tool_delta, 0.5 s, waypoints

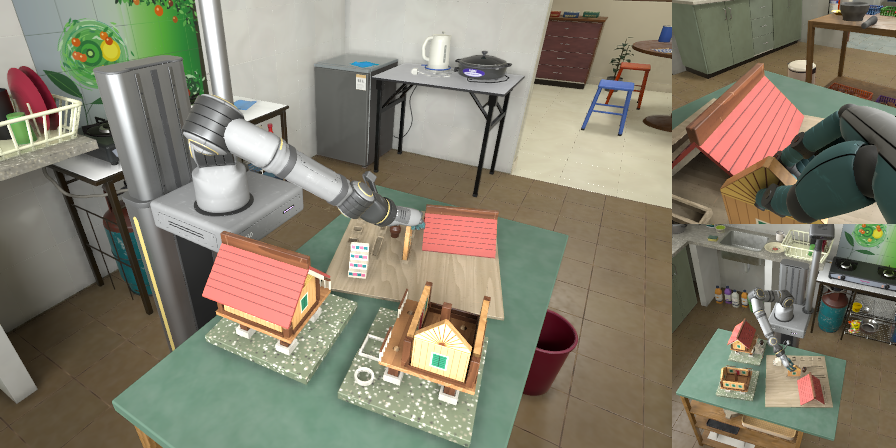R 177 540 884, 19 70 69, 96 0 -27, 5, tips 13 31 105, 18 49 107, 4 49 106. Base. Camera 641, 0 52 85, 100 1 0

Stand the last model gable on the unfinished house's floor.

R508507469497500503495t500511496i499495498m500495498 B500500500
